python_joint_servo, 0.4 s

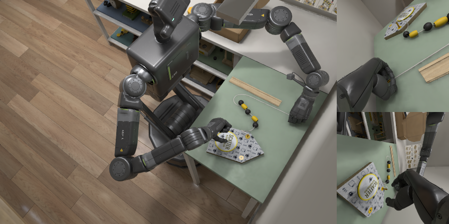R joints 58 55 -50 125 92 -59 -71, 416 -97 121, 55 27 -79, -45 89 0, 22, tips 15 21 124, 15 73 125, 6 43 74, -10 40 66, -21 39 60. L joints 89 39 -101 65 128 -57 -72, 575 199 -4, 0 0 -100, -14 99 0, 0, tips 17 -39 107, 19 -52 108, 7 -43 74, -10 -40 66, -21 -39 59. Torso joints 232. Base. Camera 674 -471 1283, -40 23 -89, 73 66 -16
right.servo_j([1.014, 0.951, -0.872, 2.179, 1.602, -1.031, -1.234])
right.gripper.move(0.022)
right.move_thumb(0.015, 0.021, 0.124)
right.move_index(0.015, 0.073, 0.125)
right.move_middle(0.006, 0.043, 0.074)
right.move_ring(-0.010, 0.040, 0.066)
right.move_little(-0.021, 0.039, 0.060)
left.servo_j([1.549, 0.681, -1.755, 1.127, 2.237, -0.997, -1.256])
left.gripper.move(0.000)
left.move_thumb(0.017, -0.039, 0.107)
left.move_index(0.019, -0.052, 0.108)
left.move_middle(0.007, -0.043, 0.074)
left.move_ring(-0.010, -0.040, 0.066)
left.move_little(-0.021, -0.039, 0.059)
torso.move(0.232)
base.move(0.000, 0.000, 0.000)

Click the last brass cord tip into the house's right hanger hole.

right.servo_j([1.014, 0.952, -0.871, 2.181, 1.602, -1.031, -1.233])
right.move_index(0.015, 0.072, 0.126)
left.servo_j([1.567, 0.686, -1.751, 1.136, 2.231, -1.013, -1.238])
left.move_thumb(0.019, -0.045, 0.104)
left.move_index(0.020, -0.047, 0.105)
left.move_middle(0.007, -0.043, 0.068)
left.move_ring(-0.010, -0.040, 0.061)
left.move_little(-0.020, -0.039, 0.056)
